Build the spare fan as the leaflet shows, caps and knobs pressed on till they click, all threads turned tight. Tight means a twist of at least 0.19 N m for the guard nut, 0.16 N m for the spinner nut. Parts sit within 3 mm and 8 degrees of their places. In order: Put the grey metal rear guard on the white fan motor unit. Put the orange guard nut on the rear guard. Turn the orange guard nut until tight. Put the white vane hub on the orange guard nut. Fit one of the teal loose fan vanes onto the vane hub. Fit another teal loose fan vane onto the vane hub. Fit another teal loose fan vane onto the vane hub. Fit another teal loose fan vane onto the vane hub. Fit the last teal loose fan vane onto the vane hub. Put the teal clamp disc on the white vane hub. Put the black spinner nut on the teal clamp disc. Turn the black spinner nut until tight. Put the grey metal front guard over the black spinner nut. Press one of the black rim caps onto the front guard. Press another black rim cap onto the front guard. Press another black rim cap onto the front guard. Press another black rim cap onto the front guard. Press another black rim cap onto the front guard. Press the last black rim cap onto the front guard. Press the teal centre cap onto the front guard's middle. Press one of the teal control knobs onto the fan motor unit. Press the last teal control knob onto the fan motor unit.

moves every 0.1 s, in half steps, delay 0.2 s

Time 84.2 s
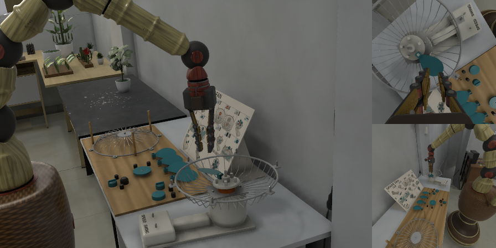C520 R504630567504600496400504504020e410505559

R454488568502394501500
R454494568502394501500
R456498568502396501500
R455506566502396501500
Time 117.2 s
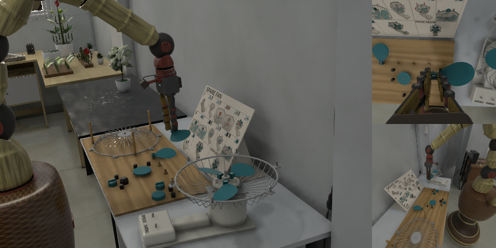C520 R483626601503600502528501404015e398500567

R562482368498590501500
R562490368498592501500
R562498368498592501500
R560510368498590501500
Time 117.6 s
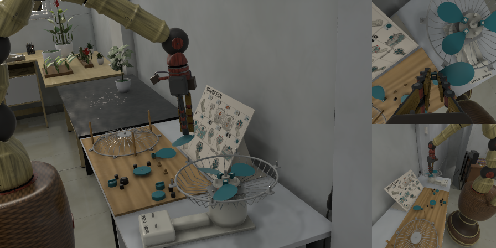C520 R495622575503600500465501406015e404501559

R557522373498588501500
R548538392498580501500
R538548416498568499500
R523546448498548499500
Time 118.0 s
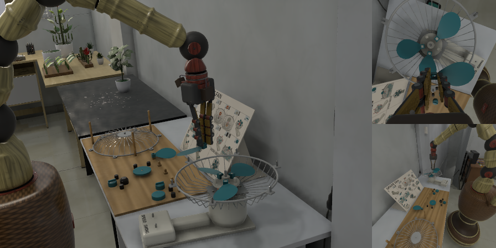C520 R506624553502600498421500439015e411505552

R512540474498532499500
R502538493498520499500
R498540499498512499500
R498524499498506499500
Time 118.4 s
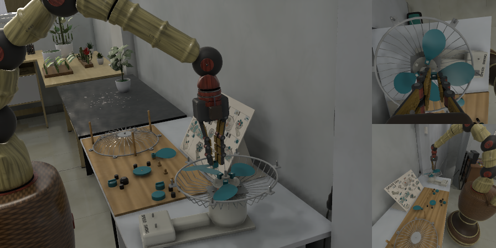C520 R512634540501600497404500474015e420512547

hold
R498498501
hold
hold
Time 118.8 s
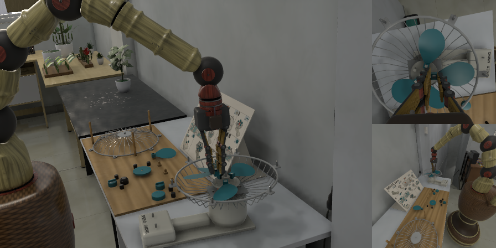C520 R512639539501600496403500478015e422513547

hold
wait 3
R497498503
R497500505500502500500
R496504507
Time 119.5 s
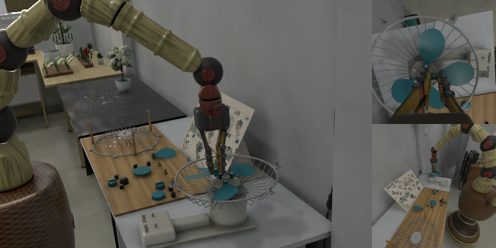C520 R512639540501600496403500478015e422513547

R496506509
R496508507
R497506505
R499506502
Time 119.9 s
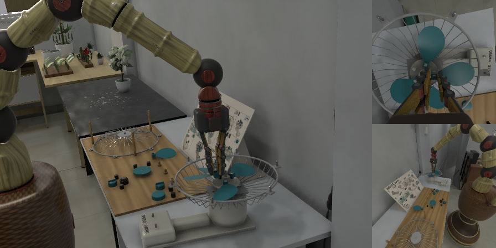C520 R512641541501600496402500478015e422514548

R499508502
R498508501
R498508501
R498504499
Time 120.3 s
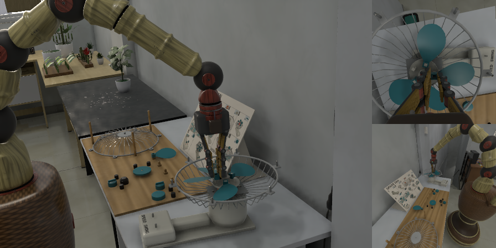C520 R512643541501600496402500478015e423515548

hold
hold
hold
hold
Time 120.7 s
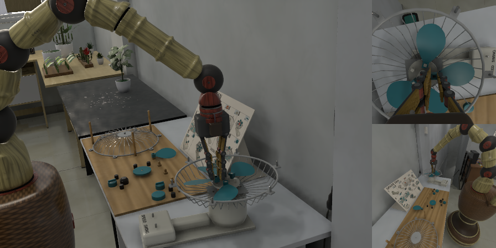C520 R512644541501600496402500478015e424515548

R499496502500500500505
hold
hold
hold
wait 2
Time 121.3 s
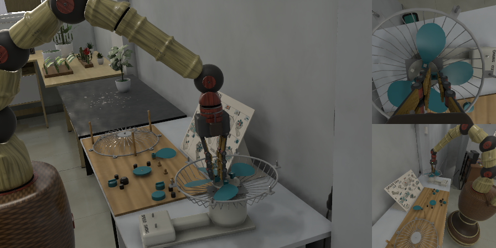C520 R512644541501600496402500478019e424516548

hold
R492492500
R487486497
R480488495
R478494494
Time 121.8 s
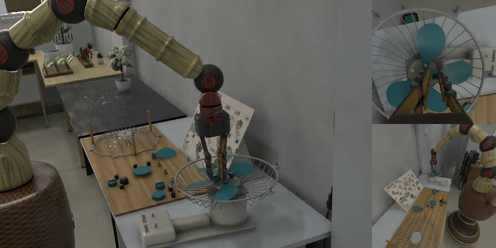C520 R512644541501600496402500478020e424515548

R482506496
R491510498
R496508501
hold
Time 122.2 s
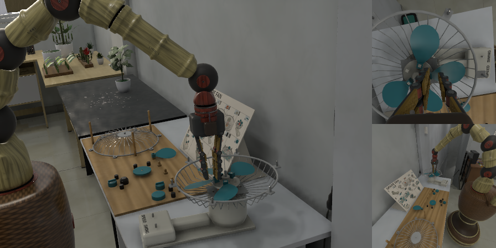C520 R508644540501600496402500478020e421514547

hold
hold
hold
hold
